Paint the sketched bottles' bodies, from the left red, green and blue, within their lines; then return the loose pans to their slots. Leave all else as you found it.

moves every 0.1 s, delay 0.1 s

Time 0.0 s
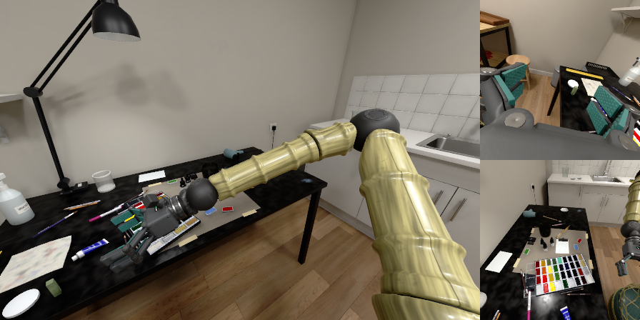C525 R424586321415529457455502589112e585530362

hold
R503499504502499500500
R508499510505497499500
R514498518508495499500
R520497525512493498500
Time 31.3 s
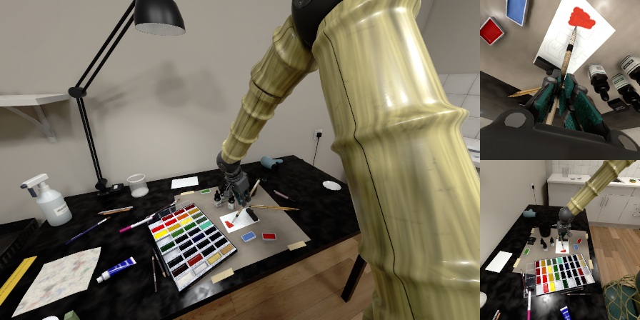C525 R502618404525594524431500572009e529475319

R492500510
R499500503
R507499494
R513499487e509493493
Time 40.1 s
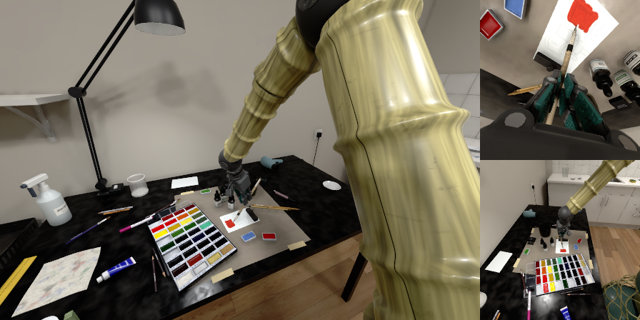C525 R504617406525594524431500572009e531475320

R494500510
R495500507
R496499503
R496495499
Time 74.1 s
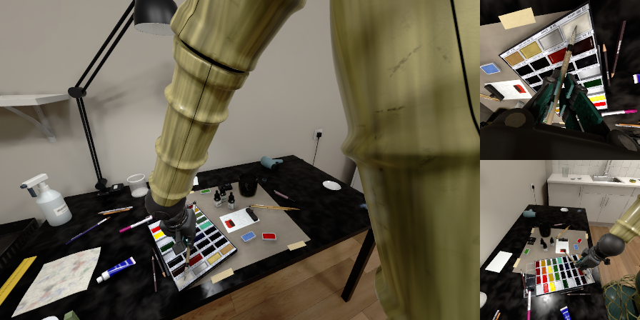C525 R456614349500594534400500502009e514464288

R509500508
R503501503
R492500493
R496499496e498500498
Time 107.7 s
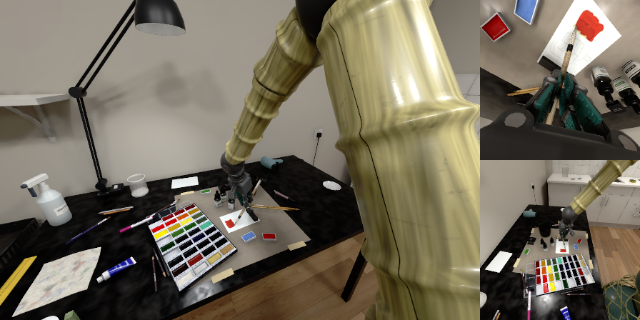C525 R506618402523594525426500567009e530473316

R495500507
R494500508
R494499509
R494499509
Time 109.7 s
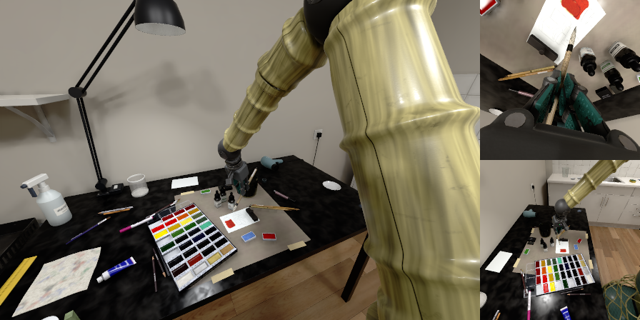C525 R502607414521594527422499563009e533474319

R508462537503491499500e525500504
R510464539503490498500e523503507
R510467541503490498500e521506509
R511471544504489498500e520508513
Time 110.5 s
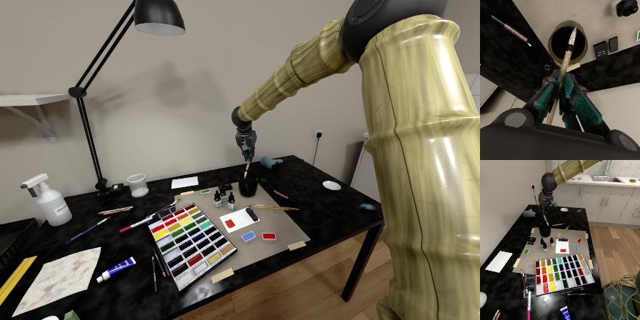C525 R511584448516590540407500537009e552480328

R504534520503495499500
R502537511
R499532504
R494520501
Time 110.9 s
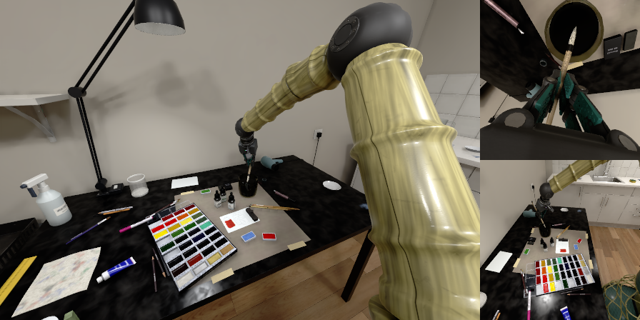C525 R513596456515589544405500531009e551486336

R492509501
R502503498500499500500
R513501495e512497497
R504499498e506500500
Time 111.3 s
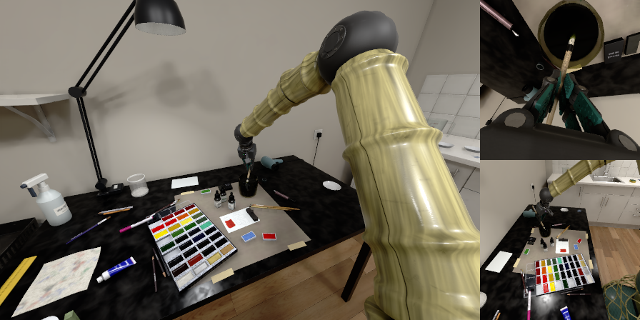C525 R513602456515588544405500531009e549488338

R490500503e494504504
R495501501e496501501
R509500496e506497497
R505498498e503499499
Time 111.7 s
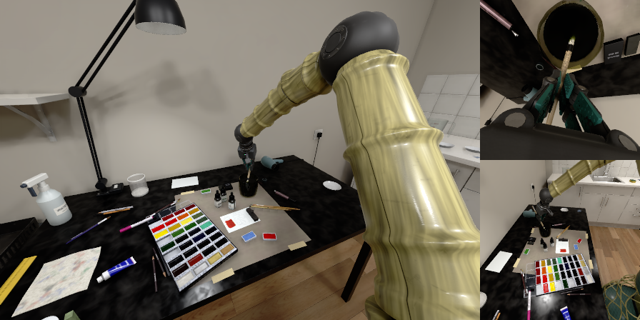C525 R513602456515588544405501531009e550488338

R490500503e494503503
R494501501e497501501
R510499496e506497497
R506497498e503499499
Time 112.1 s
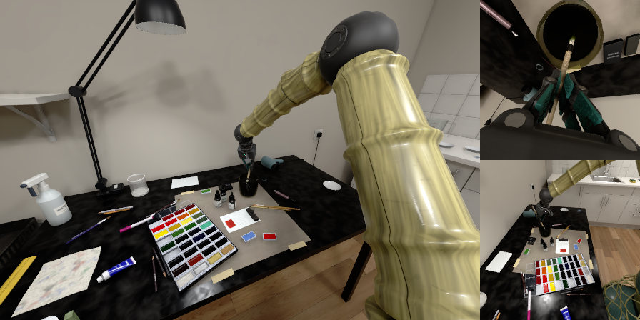C525 R513602456515588544405501531009e550488338

R490500503e494503504
R494502502e497501502
R509500496e506497497
R505497498e503499498
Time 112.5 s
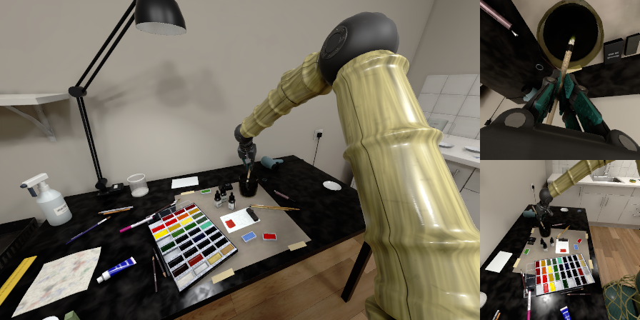C525 R513602456515588544405501531009e550489338

R489498503e494503503
R489494503e495501501
R502487499e505495495
R508479497e510493492
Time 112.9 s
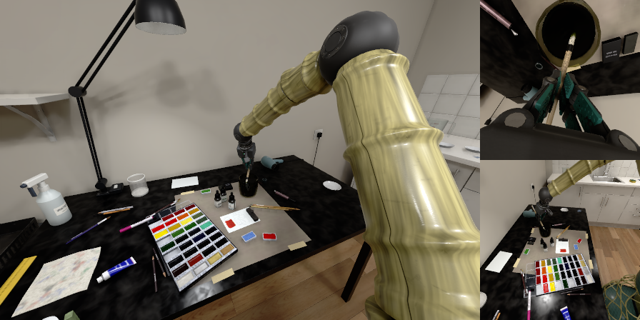C525 R512600456515588544405501531009e549488338

R501477499e508494493
R489473501499499499500e504496495
R479470501499497499500
R467477501498494500500
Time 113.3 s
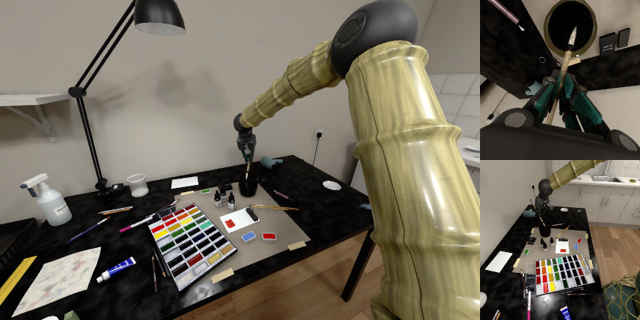C525 R510589456514589544404501529009e552486335

R455488503497492500500
R449502504496491500500
R448510504497491500500e481518518
R449515503497491501500
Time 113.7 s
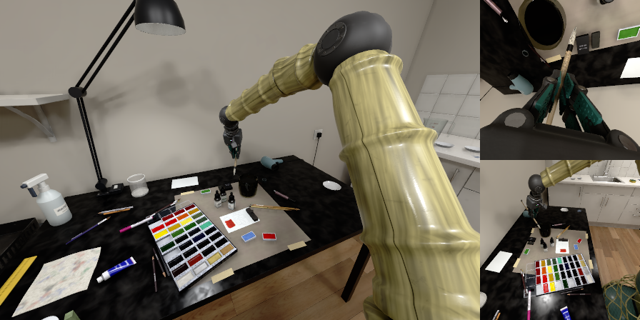C525 R494585457510591541402502520009e546488338

R450518502497491501500
R450522502497491501500
R450523502498491501500
R452525503498491501500e478526518
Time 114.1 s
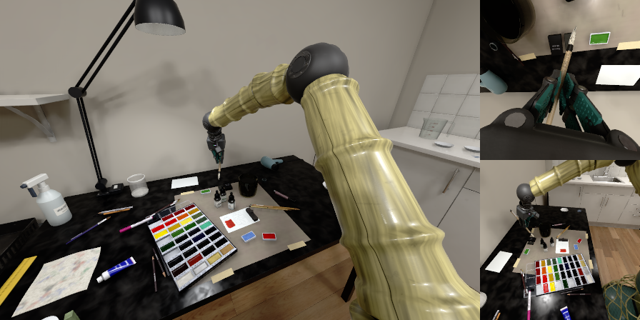C525 R469594459504593537400502505009e536497346

R454525503498491501500
R460524503498493502500
R466520502499494502500
R477514501500495501500
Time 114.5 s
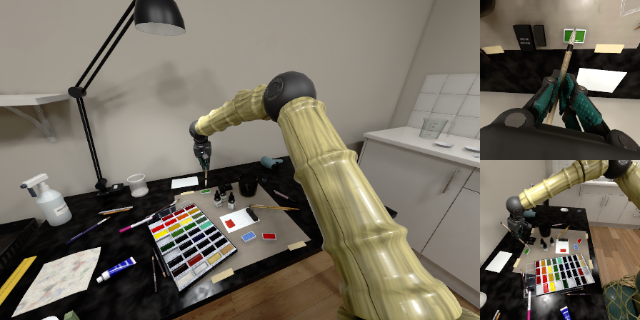C525 R451604460498594534400501493009e526509353

R485509500
R491505500500499500500
R495503499500499500500
R498501500
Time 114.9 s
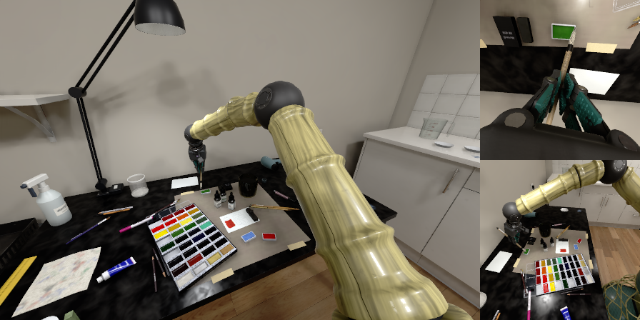C525 R445608460497594534401500490009e521514355

hold
hold
hold
R500506504500497500500
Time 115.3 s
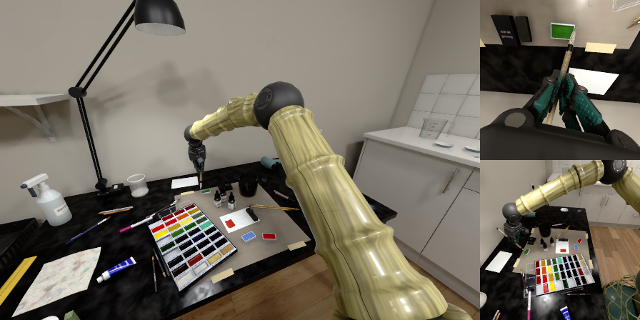C525 R445608460496594534401500489009e521514355

R501512509500495500500
R502517511499494500500
R503517510500495500500e508516511
R509511508501497501500e511509508
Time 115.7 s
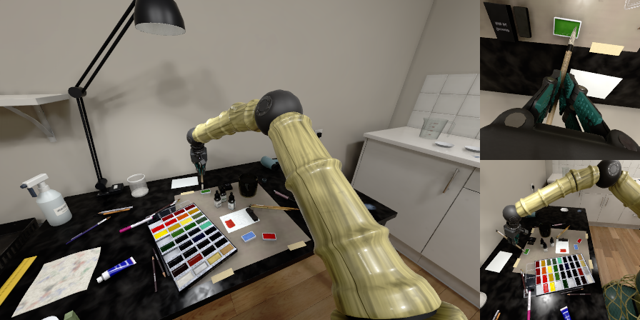C525 R445614464494594533402500482009e522518358

R513505506500499501500
R503501501
R491500496
R498500499
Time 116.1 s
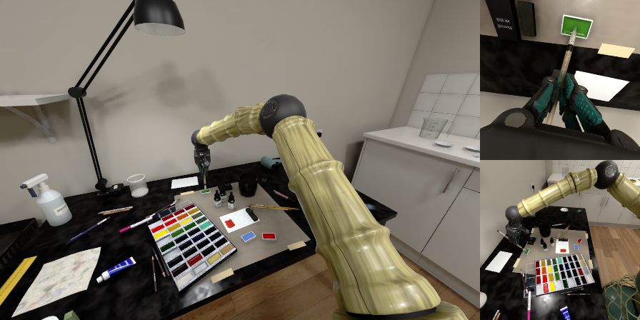C525 R447616466493594533402499480009e525521361

R511499503
R505499501
R490500497
R495500498
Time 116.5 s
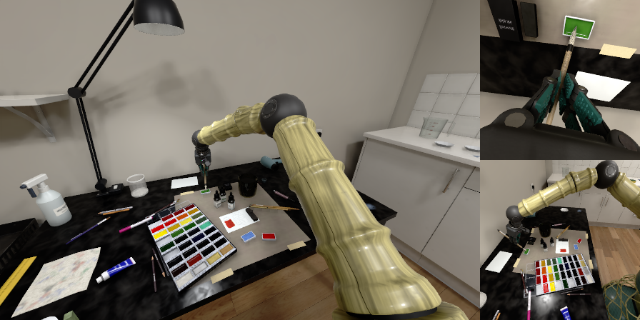C525 R447616466492594533402499481009e525521360

R511499503
R515495505
R506491502e508498500
R498486495e504493497
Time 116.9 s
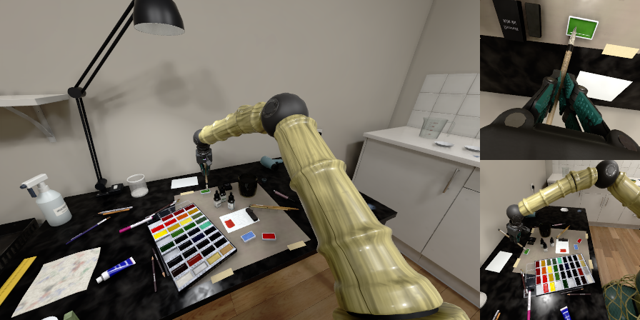C525 R450615466493594533402499481009e525520360

R496482488e502486492
R494481474e501475485
R490483460500501499500e501468479
R487486450500502499500
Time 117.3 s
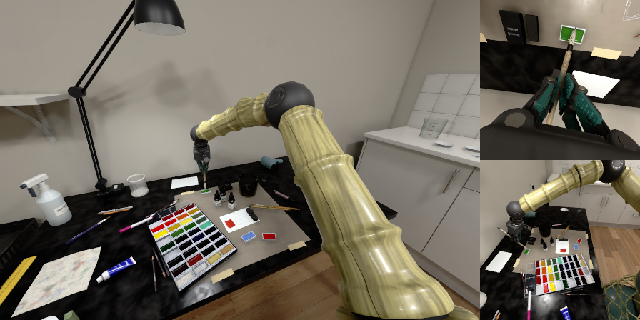C525 R449609461493594533402499481009e527514357

R486490447
R486495446499501500500
R486497446499501500500e494472474
R486498445499501500500e492475474
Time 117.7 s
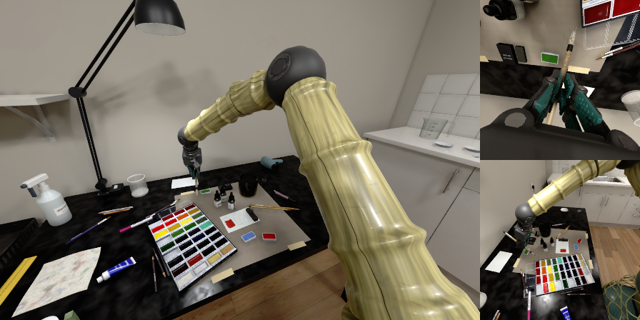C525 R443604436494594534401500483009e525499345

R485499445499501500500e489476473
R486501446499502500500e487477472
R485501446e485479472
R486502446499501499500e485481471
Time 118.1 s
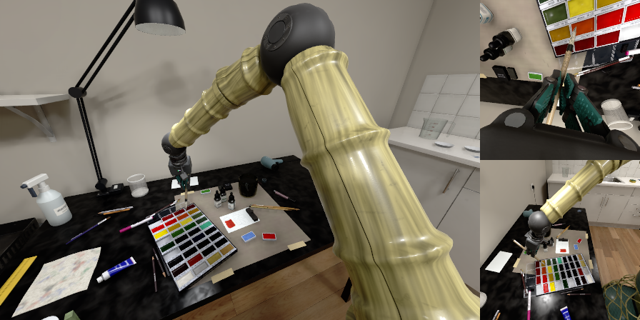C525 R437604413494594534401500485009e521488333

R486502446499501499500e484482470
R486503446499501500500e483483469
R486503447500501500500e483485469
R487503452500502500500e485488473
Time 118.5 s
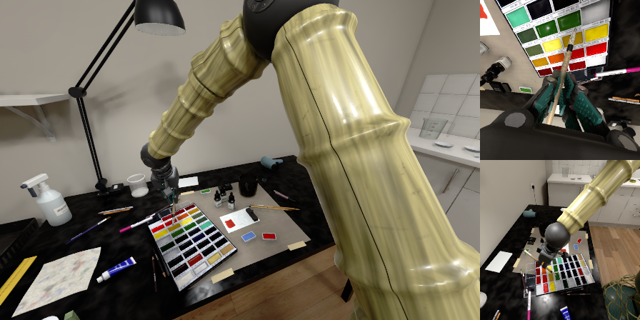C525 R430605390495594534401500486009e514479319

R489503459e487491477
R492502470
R495502480
R497501489
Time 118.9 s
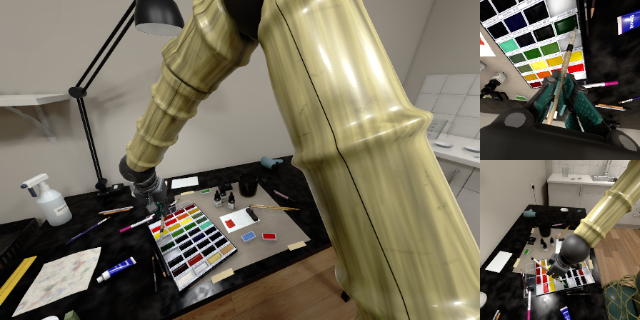C525 R426606374496594534401500488009e508475308

R498500494
hold
hold
R500500500
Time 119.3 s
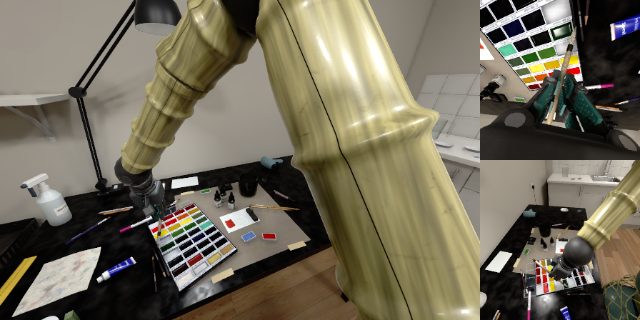C525 R426606372496594534401500488009e507474306

hold
R500501501
R504506505
R508512509
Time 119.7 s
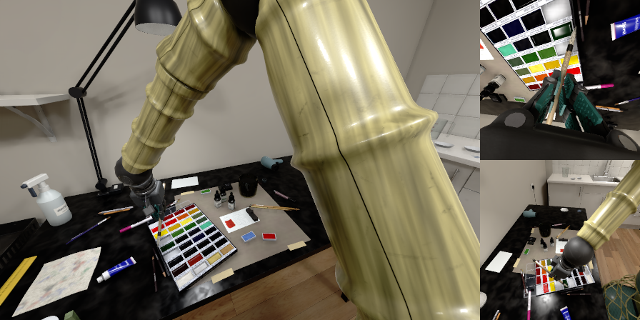C525 R426607372496594534401500488009e507474307

R509517511
R509517510500501500500
R509512508
R507506506
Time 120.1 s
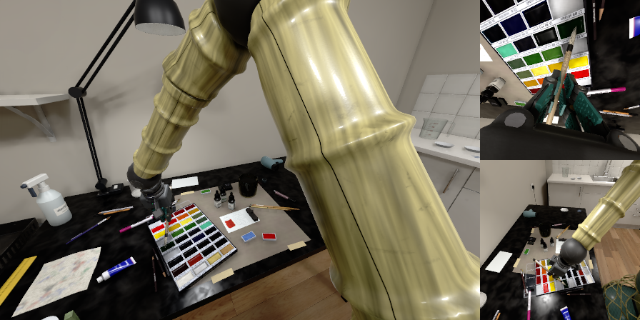C525 R429613376496594534401500488009e505477310

R502502501
R497500497
R499499499
R505499504
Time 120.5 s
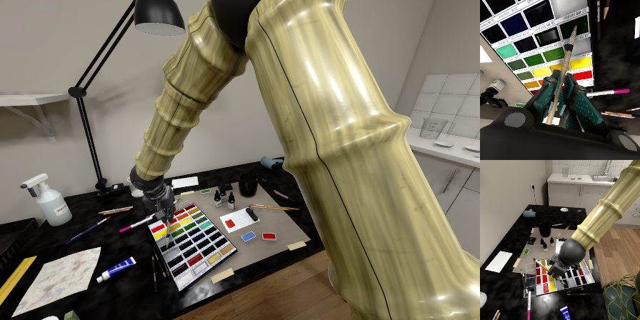C525 R430614377496594534401500489009e505477310

R506496505
R504491503e510497503
R505486502500501500500e513495501
R512485505500503500500e515494499
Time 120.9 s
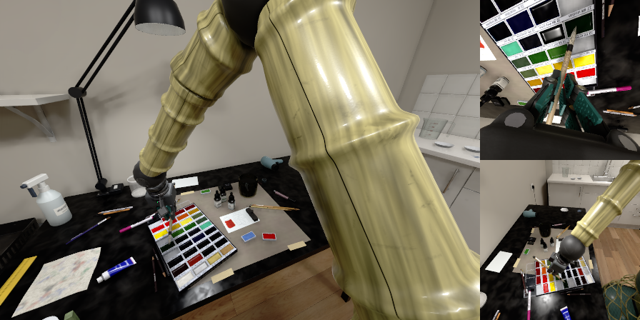C525 R432612379496594534401500489009e507477311

R525485512500506500500e520493500
R537486518499509500500e525493501
R545489521499511500500e526493501
R549493523500512499500e524495501
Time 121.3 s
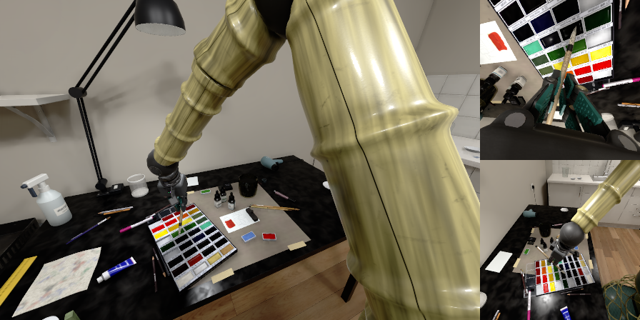C525 R442607383498594533400499497009e516474311

R549496523500512499500
R549498523500512499500
R549499523500512499500
R549501523500512499500e516499504
